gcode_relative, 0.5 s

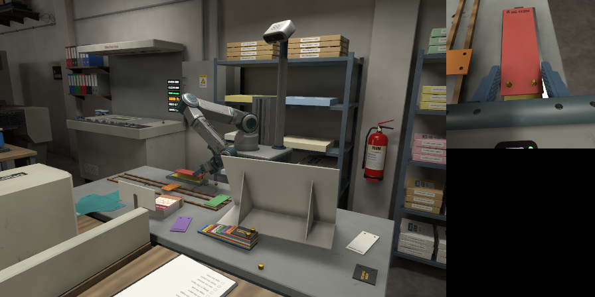R 395 -82 61, 8 -83 -55, -100 -9 0, 57. Base. Camera 1503 926 539, -77 -59 -23, -61 79 1

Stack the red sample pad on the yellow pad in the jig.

G91 G1 X0.9 Y-0.4 Z-19.7 A0.0 B0.0 C0.0 S67.7
